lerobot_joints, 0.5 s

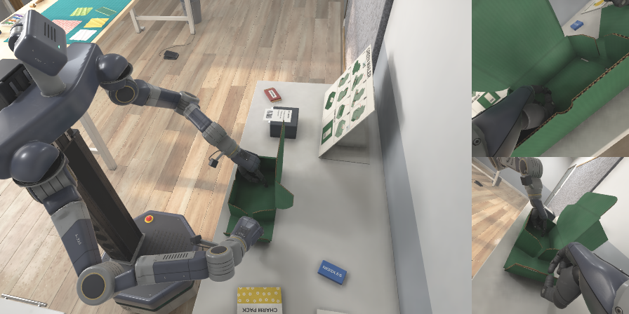R joints 40 64 -71 60 109 -68 -71, 585 -136 61, 7 30 -95, 24 92 31, 1, tips 18 30 102, 20 49 106, 7 43 70, -10 40 63, -21 40 57. L joints 44 49 -83 97 22 -67 43, 545 121 5, 8 -2 -100, -99 12 -8, 0, tips 33 -78 94, 29 -110 122, 5 -40 64, -10 -38 59, -22 -37 55. Torso joints 517. Base. Camera 726 -609 973, -20 64 -74, 97 21 -8
{"right_j1.pos": 40.2, "right_j2.pos": 64.2, "right_j3.pos": -70.9, "right_j4.pos": 59.7, "right_j5.pos": 109.0, "right_j6.pos": -68.1, "right_j7.pos": -70.5, "right_grip.pos": 1, "right_thumb_x.pos": 18.1, "right_thumb_y.pos": 30.4, "right_thumb_z.pos": 101.8, "right_index_x.pos": 19.7, "right_index_y.pos": 49.4, "right_index_z.pos": 105.7, "right_middle_x.pos": 6.5, "right_middle_y.pos": 43.1, "right_middle_z.pos": 70.4, "right_ring_x.pos": -9.7, "right_ring_y.pos": 40.4, "right_ring_z.pos": 63.0, "right_little_x.pos": -21.0, "right_little_y.pos": 39.9, "right_little_z.pos": 56.9, "left_j1.pos": 43.8, "left_j2.pos": 48.6, "left_j3.pos": -83.0, "left_j4.pos": 96.7, "left_j5.pos": 22.2, "left_j6.pos": -67.3, "left_j7.pos": 43.3, "left_grip.pos": 0, "left_thumb_x.pos": 33.1, "left_thumb_y.pos": -77.7, "left_thumb_z.pos": 94.4, "left_index_x.pos": 29.1, "left_index_y.pos": -109.5, "left_index_z.pos": 121.6, "left_middle_x.pos": 5.0, "left_middle_y.pos": -40.2, "left_middle_z.pos": 63.8, "left_ring_x.pos": -9.7, "left_ring_y.pos": -38.0, "left_ring_z.pos": 58.9, "left_little_x.pos": -22.0, "left_little_y.pos": -37.4, "left_little_z.pos": 54.6, "t1.pos": 517.4, "forward.pos": 0.0, "left.pos": 0.0, "turn_left.pos": 0.0}

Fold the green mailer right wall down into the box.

{"right_j1.pos": 38.0, "right_j2.pos": 63.6, "right_j3.pos": -71.3, "right_j4.pos": 59.5, "right_j5.pos": 107.6, "right_j6.pos": -66.3, "right_j7.pos": -69.2, "right_grip.pos": 0, "right_thumb_x.pos": 18.9, "right_thumb_y.pos": 37.9, "right_thumb_z.pos": 103.6, "right_index_x.pos": 21.5, "right_index_y.pos": 40.9, "right_index_z.pos": 101.8, "right_middle_x.pos": 6.5, "right_middle_y.pos": 44.1, "right_middle_z.pos": 69.6, "right_ring_x.pos": -9.7, "right_ring_y.pos": 40.9, "right_ring_z.pos": 62.1, "right_little_x.pos": -21.0, "right_little_y.pos": 39.8, "right_little_z.pos": 56.0, "left_j1.pos": 41.8, "left_j2.pos": 49.4, "left_j3.pos": -82.9, "left_j4.pos": 93.8, "left_j5.pos": 25.6, "left_j6.pos": -69.1, "left_j7.pos": 41.8, "left_grip.pos": 0, "left_thumb_x.pos": 32.8, "left_thumb_y.pos": -77.6, "left_thumb_z.pos": 94.7, "left_index_x.pos": 27.7, "left_index_y.pos": -79.7, "left_index_z.pos": 126.7, "left_middle_x.pos": 5.0, "left_middle_y.pos": -40.2, "left_middle_z.pos": 63.7, "left_ring_x.pos": -9.7, "left_ring_y.pos": -37.5, "left_ring_z.pos": 59.3, "left_little_x.pos": -21.7, "left_little_y.pos": -37.5, "left_little_z.pos": 55.3, "t1.pos": 516.3, "forward.pos": -0.1, "left.pos": -0.1, "turn_left.pos": 0.0}
